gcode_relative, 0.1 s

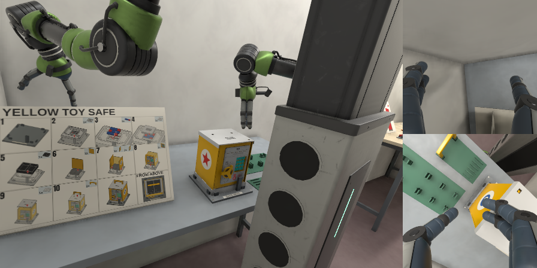R 218 -183 216, -21 1 -98, -54 83 13, 38, tips 0 -27 145, 12 28 146, -12 27 146. L 614 391 261, 52 16 -84, -33 -86 -38, 126, tips 0 75 145, 12 -74 147, -12 -74 147. Base. Camera -242 437 410, 72 -62 -32, -62 -78 11

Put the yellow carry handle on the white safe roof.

T1 G91 G1 X0.3 Y-17.9 Z-13.9 A-0.3 B1.5 C-9.6 S24.3
T1 M100 (thumb) 0.0 11.9 -3.9
T1 M100 (index) 0.0 -8.7 -2.8
T1 M100 (middle) 0.0 -9.7 -2.8
T2 G91 G1 X0.2 Y0.3 Z-0.2
